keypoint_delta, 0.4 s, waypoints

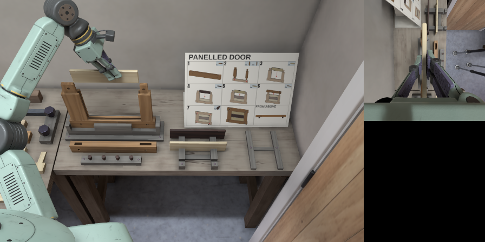R -199 742 732, 42 91 0, 1 0 -100, 8. Base. Camera 1078, 2 81 59, 100 -2 0

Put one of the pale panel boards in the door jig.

R500645503501501490500501506 B500500500
